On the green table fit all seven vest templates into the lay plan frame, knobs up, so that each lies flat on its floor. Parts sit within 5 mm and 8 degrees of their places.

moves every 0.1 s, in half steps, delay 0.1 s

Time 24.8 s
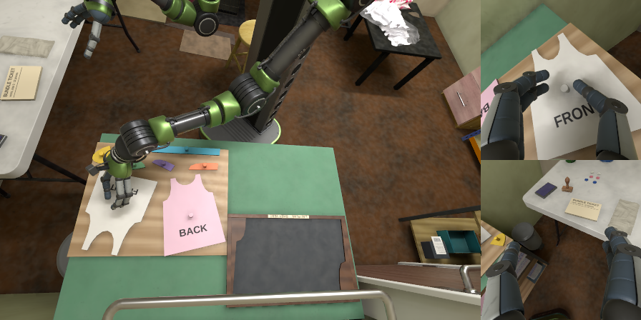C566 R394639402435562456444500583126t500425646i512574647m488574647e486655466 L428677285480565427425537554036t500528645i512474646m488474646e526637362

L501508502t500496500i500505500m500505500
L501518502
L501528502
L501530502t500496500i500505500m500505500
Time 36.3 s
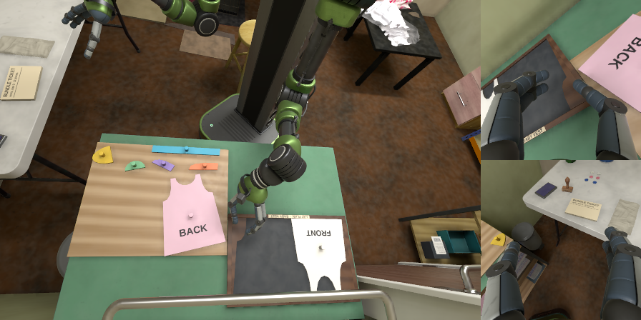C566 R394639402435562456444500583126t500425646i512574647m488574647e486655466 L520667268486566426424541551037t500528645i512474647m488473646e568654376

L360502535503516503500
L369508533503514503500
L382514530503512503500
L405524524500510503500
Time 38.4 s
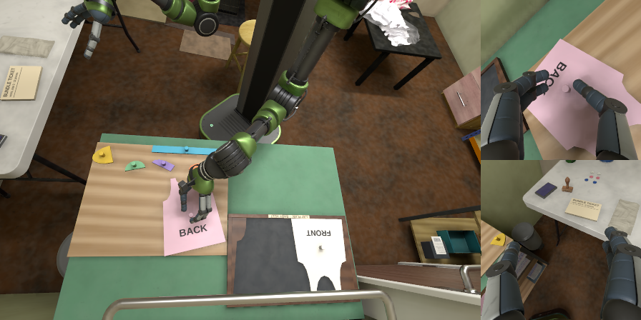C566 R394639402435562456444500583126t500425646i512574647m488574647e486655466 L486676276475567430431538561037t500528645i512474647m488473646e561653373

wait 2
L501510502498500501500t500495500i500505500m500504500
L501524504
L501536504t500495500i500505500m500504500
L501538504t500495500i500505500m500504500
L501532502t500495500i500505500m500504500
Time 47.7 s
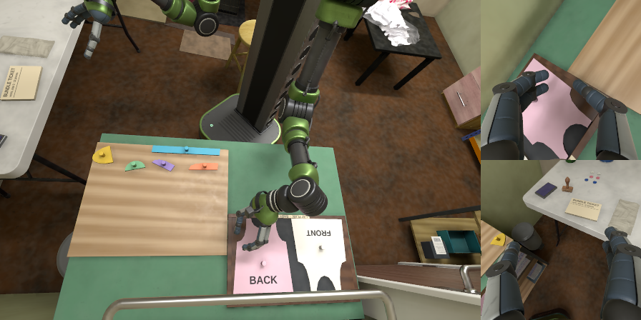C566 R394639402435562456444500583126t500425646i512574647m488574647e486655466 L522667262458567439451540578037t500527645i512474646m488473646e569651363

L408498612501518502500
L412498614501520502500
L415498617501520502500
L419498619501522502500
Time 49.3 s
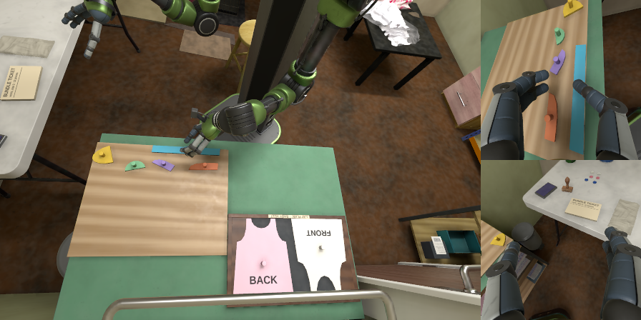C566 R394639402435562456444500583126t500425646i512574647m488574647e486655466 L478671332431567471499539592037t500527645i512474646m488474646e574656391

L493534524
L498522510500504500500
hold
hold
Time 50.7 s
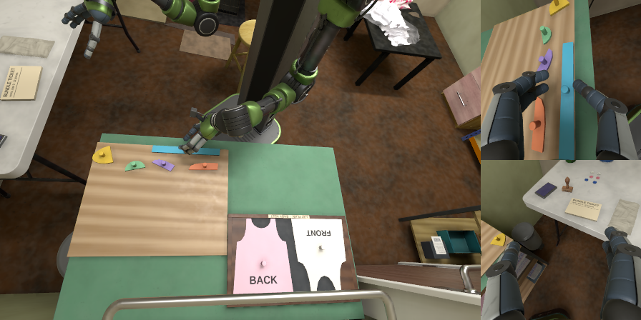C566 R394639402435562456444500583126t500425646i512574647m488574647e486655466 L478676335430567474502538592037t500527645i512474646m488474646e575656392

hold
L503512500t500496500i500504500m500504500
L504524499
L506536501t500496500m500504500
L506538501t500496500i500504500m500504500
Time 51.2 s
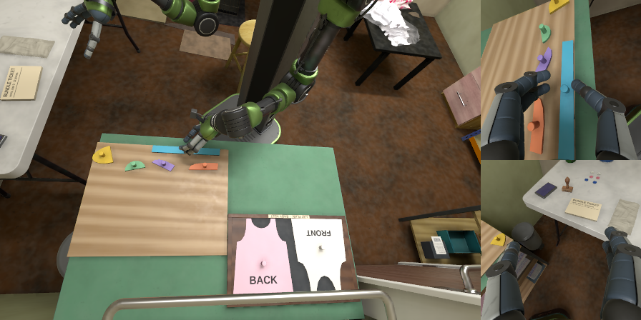C566 R394639402435562456444500583126t500425646i512574647m488574647e486655466 L478679335430567474502538592030t500524645i512477646m488477646e575656393

L503532500t500496500i500504500m500504500
L503524500t500496500m500504500
L501516502t500496500i500504500m500504500
Lt500496500i500504500m500504500
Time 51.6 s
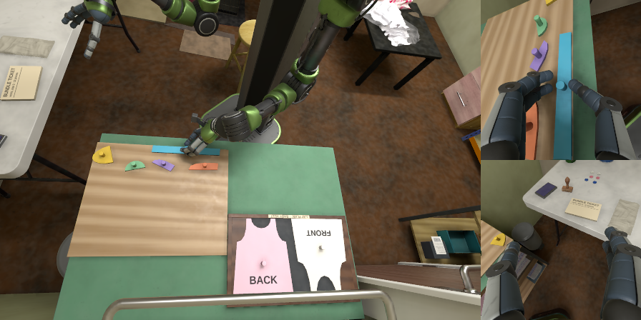C566 R394639402435562456444500583126t500425646i512574647m488574647e486655466 L478683335430567474502538592021t500519645i512481646m488481646e576656393

L501504502t500496500m500504500
Lt500496500i500504500m500504500
Lt500496500i500504500m500504500
Lt500496500m500504500
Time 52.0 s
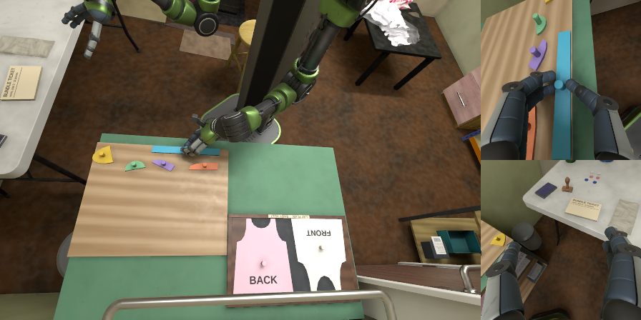C566 R394639402435562456444500583126t500425646i512574647m488574647e486655466 L478684335430567474502538592012t500515645i512485646m488486646e576656394

Lt500496500i500504500m500504500
Lt500501500i500504500m500500501
hold
Li500504501
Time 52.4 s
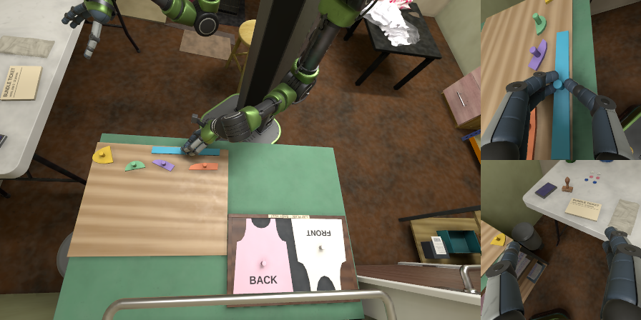C566 R394639402435562456444500583126t500425646i512574647m488574647e486655466 L478684335430567474502538592010t500514645i512489646m488486647e576656394

Li500504500m500500499
Li500505500
Lt500497499i500502498m500504498
Lt500494498i500504498m500506498
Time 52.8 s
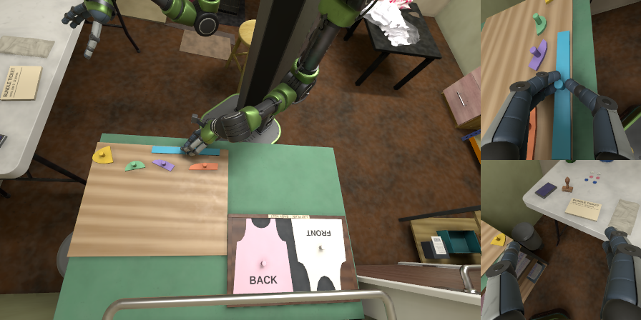C566 R394639402435562456444500583126t500425646i512574647m488574647e486655466 L478684335430567474502538592009t500515645i512491647m488487646e576656394

hold
Lt500494498m500505499
Lt500493497i500505498m500506498
Lt500491497m500507498
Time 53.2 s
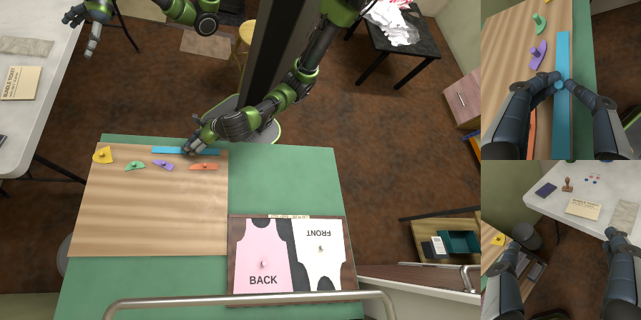C566 R394639402435562456444500583126t500425646i512574647m488574647e486655466 L478684335430567474502538592007t500514645i512492646m488488646e576656394

hold
Lt500492497i500505498
Li500505498
L503496500i500506498m500507498
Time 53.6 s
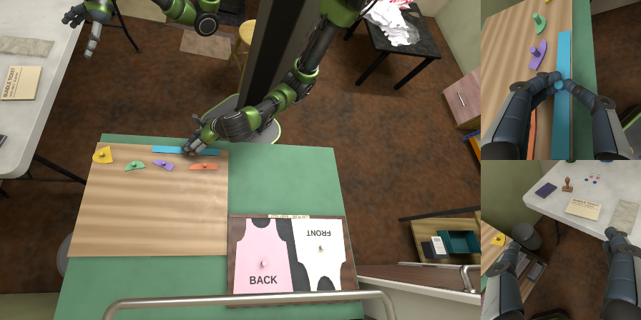C566 R394639402435562456444500583126t500425646i512574647m488574647e486655466 L478684335430567474502538592004t500512644i512492646m488489646e576656394

L503482500
L503462500
L505436496500496503500
L512418490500492503500
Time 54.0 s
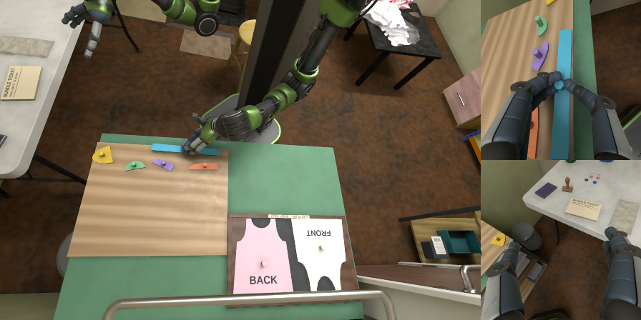C566 R394639402435562456444500583126t500425646i512574647m488574647e486655466 L478679335430567474502538592003t500512644i512493646m488490646e576656393

L531422472501478502500
L550434454501466502500
L566454438501456502500
L578470428501450502500
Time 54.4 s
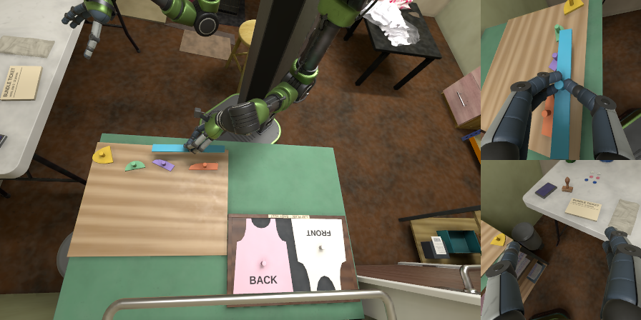C566 R394639402435562456444500583126t500425646i512574647m488574647e486655466 L484669328434566464488538592003t500512644i512493646m488490646e576656393

L584482420500448503500
L592490414500448503500
L597494407500450503500
L600498405500450503500i500504498m500507497
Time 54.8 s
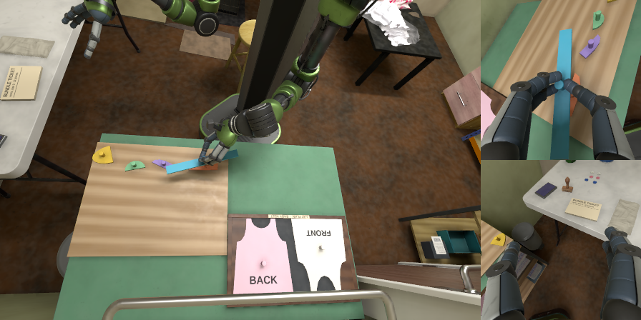C566 R394639402435562456444500583126t500425646i512574647m488574647e486655466 L498667315446566448463537585003t500512644i512493646m488490646e577655397

L602498400498452501500t500492497i500505498m500508497
L604498399498454501500t500491496i500506497m500509496
L604498399498456501500t500490496i500507497m500510496
L605498398500456503500
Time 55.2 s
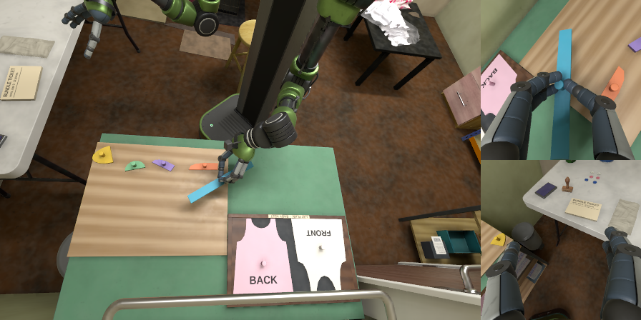C566 R394639402435562456444500583126t500425646i512574647m488574647e486655466 L514666299459565436443536573003t500512644i512493646m488490646e576655396

L605500398500458503500t500490496
L605500398500458503500
L604500399498458501500
L604498399498456501500
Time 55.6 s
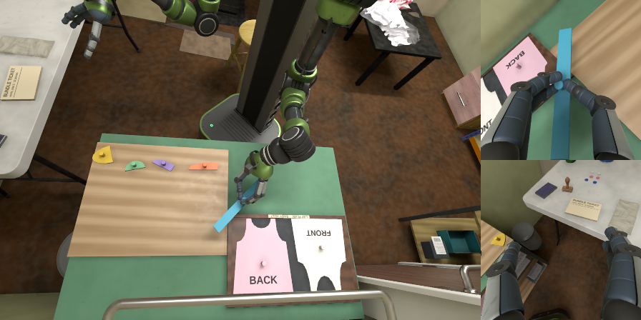C566 R394639402435562456444500583126t500425646i512574647m488574647e486655466 L530667282473565429427535559003t500512644i512494646m488490646e574656391

L604498399498454501500
L604498399498452501500
L600498402498452501500
L597500404498450501500
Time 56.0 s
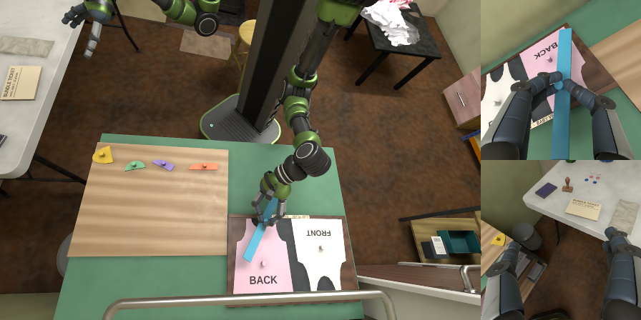C566 R394639402435562456444500583126t500425646i512574647m488574647e486655466 L548667264494564424413534536003t500512644i512494646m488490646e573655382

L593502408498450501500
L585506414498448501500m500511495
L575512425498452501500
L564516437497456500500
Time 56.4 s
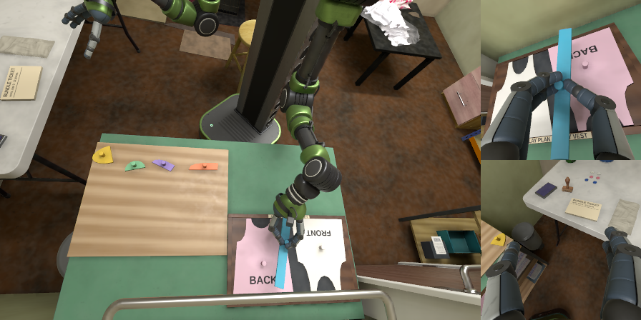C566 R394639402435562456444500583126t500425646i512574647m488574647e486655466 L560668252511564424407534515002t500512644i512494646m488490646e573654373

L553526448497462500500
L542534460497468500500
L528538474
L515538487498488501500
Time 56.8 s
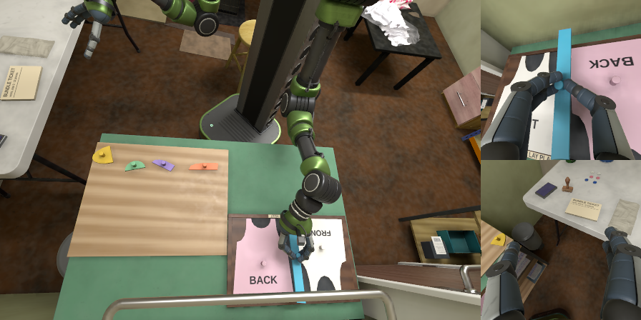C566 R394639402435562456444500583126t500425646i512574647m488574647e486655466 L568673244525563427406534497002t500512644i512494646m488490646e573653369

L506532495t500492497i500505498m500509496
L503524500t500494498i500503499m500508497
L501516502
L500510503
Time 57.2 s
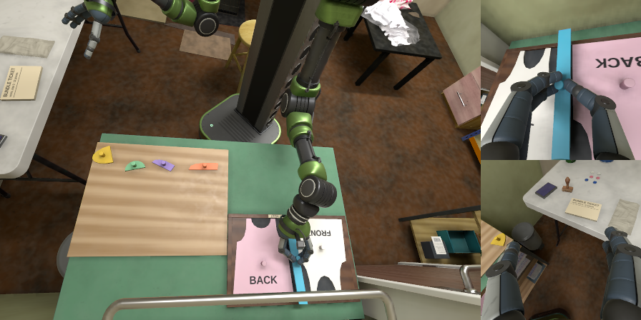C566 R394639402435562456444500583126t500425646i512574647m488574647e486655466 L569677244526563427406533495003t500512645i512493646m488490646e573653370

hold
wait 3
L501498502
hold
L501502502503498495500
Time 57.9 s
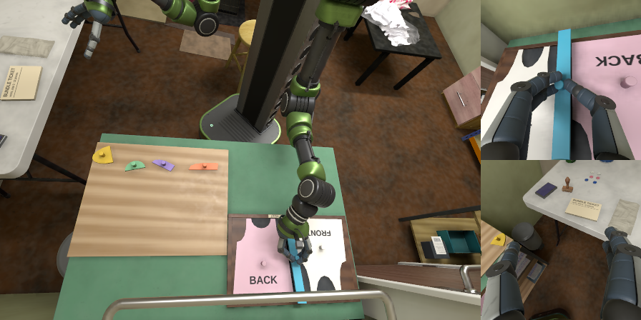C566 R394639402435562456444500583126t500425646i512574647m488574647e486655466 L569678244526563427406533495003t500512645i512493646m488490646e573653370

L501504502505496491500
L500508500508494488500
L498508501508494488500
L498510501507496489500
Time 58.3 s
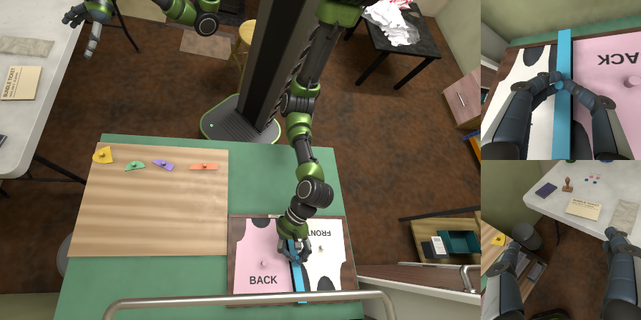C566 R394639402435562456444500583126t500425646i512574647m488574647e486655466 L569679244531564430408538494003t500512645i512493646m488490646e573653368

L500512503
L501512504
L501510507500500500500
L500508510
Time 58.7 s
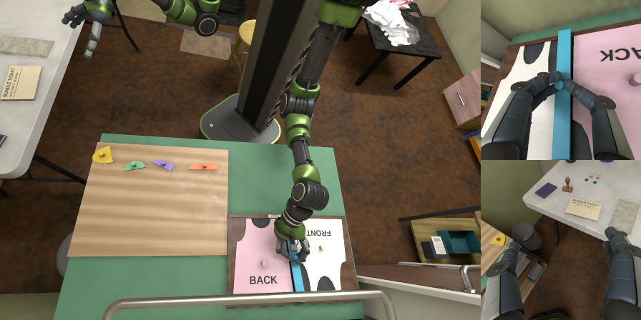C566 R394639402435562456444500583126t500425646i512574647m488574647e486655466 L569681244534564432409542494003t500512645i512493646m488490646e572653368

L500506510501500502500
L501504507503500500500
L501504504506500501500
L501506502507500499500
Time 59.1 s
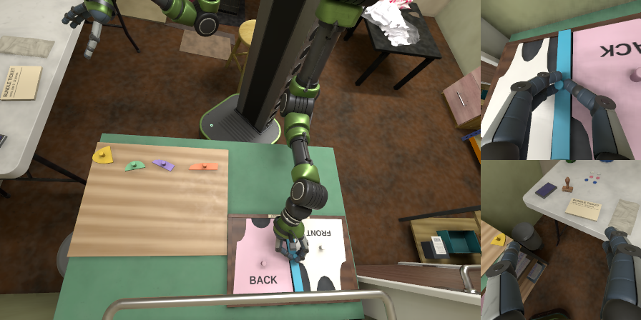C566 R394639402435562456444500583126t500425646i512574647m488574647e486655466 L569682245534565432409541494003t500512645i512493646m488490646e572653369

L502506499507500499500
L502504499506500501500
L500504500
L500502500
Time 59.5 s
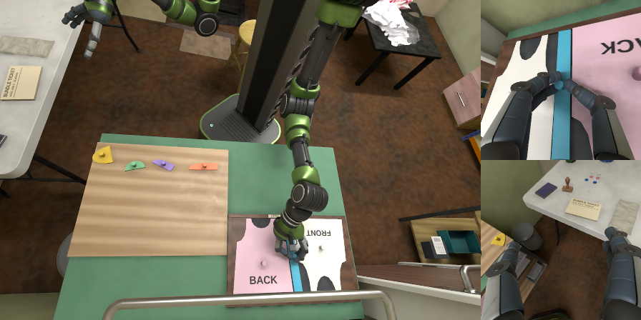C566 R394639402435562456444500583126t500425646i512574647m488574647e486655466 L569683245534567434409542496003t500512645i512493646m488490646e572652367

hold
Lt500493498i500505498m500510496
Lt500492497i500506497m500511495
Lt500491496i500507497m500512495
hold
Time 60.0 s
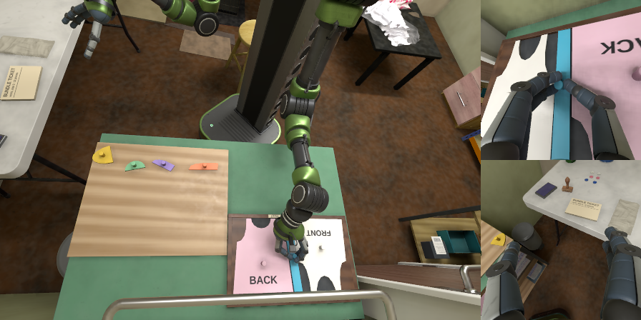C566 R394639402435562456444500583126t500425646i512574647m488574647e486655466 L569683245534568435409541496002t500511644i512494646m488490646e572652367

Lt500491496i500507497
hold
Lt500493498i500505498m500509496
Lt500498499i500502499m500503499
L500498500t500501500i500499500m500499500
L500496500t500502500i500498500m500498500
Lt500504500i500497500m500497500
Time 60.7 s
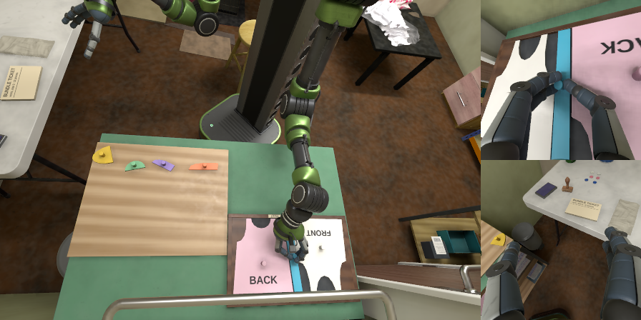C566 R394639402435562456444500583126t500425646i512574647m488574647e486655466 L569684245534568435409541496004t500512644i512492646m488488647e572652367

L501492502t500505500i500496500m500496500
L501486502t500515501i500483500m500486500
L501472502t500518501i500482500m500485500
L500456503t500511501i500486501m500489500
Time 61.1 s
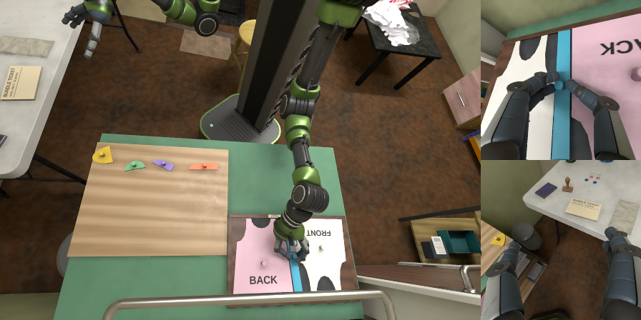C566 R394639402435562456444500583126t500425646i512574647m488574647e486655466 L569682244534568435409541496021t500521645i512484646m488481647e572652366

L488436510500506500500m500496500
L471424524500514500500t500499500
L442430545500526500500
L416446564500538500500
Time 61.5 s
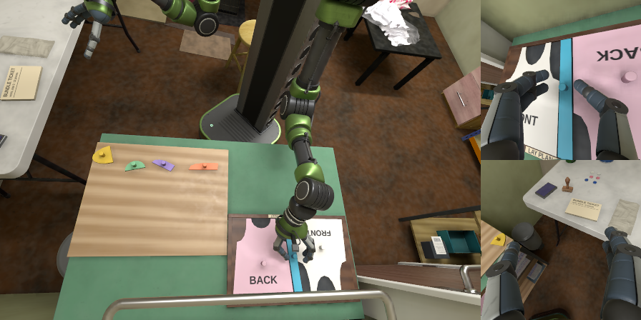C566 R394639402435562456444500583126t500425646i512574647m488574647e486655466 L565672247530568433409541501037t500528645i512474647m488474647e572652367

L396466578500546500500
L387482583500552500500
L384490585498554501500
L382496587500554503500
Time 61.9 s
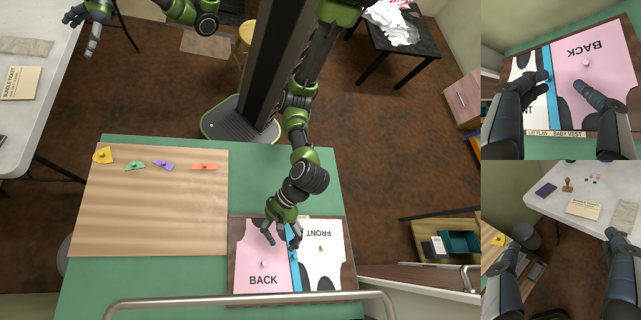C566 R394639402435562456444500583126t500425646i512574647m488574647e486655466 L548668259512568427412542524037t500528645i512474647m488474647e571654374

L382498587500554503500
L382500587501554502500
L382498584501554502500
L382500584501554502500
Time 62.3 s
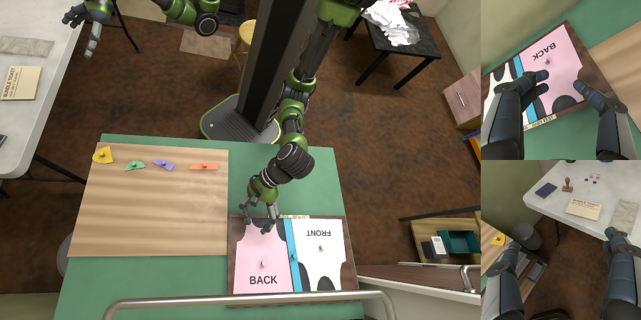C566 R394639402435562456444500583126t500425646i512574647m488574647e486655466 L531668271493568427421541546037t500528645i512474647m488474647e571655381

L382498584501554502500
L384500585500552503500
L384498585500554503500
L382498584500554503500
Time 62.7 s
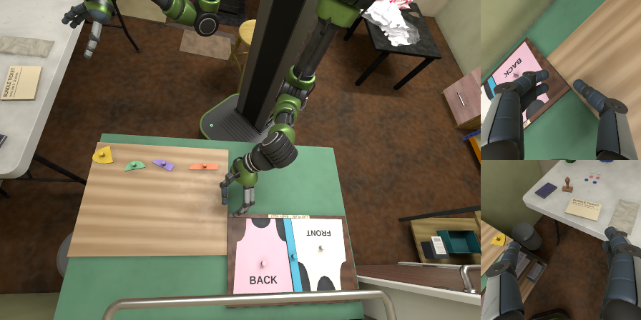C566 R394639402435562456444500583126t500425646i512574647m488574647e486655466 L510668286470568433439540568037t500528645i512474647m488474647e570655384

L382498584501554502500
L381498582501554502500
L381498582501554502500
L383500581501554502500
